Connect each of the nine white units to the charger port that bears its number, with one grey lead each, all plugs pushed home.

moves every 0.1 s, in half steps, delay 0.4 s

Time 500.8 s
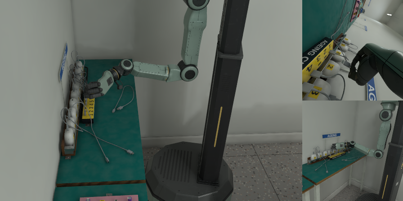C534 R427740624405526484513489401000t522547629i525564631m508554576r487551568e559735681

hold
hold
hold
hold
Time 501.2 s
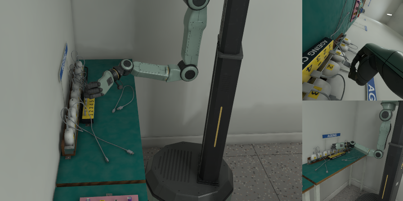C534 R427740624405526484513489401000t522547629i525564631m508554576r487551568e559735681

hold
hold
hold
hold
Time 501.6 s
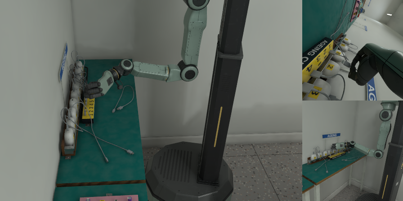C534 R427740624405526484513489401000t522547629i525564631m508554576r487551568e559735681

R498516498505496505500
R497534496510494511500
R495548497509494509500
R495556497507496507500
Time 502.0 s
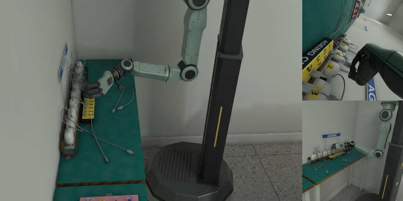C534 R427740624405526484513489401000t522547629i525564631m508554576r487551568e559735681

R496546499
R498532500
R500520500
R500514500
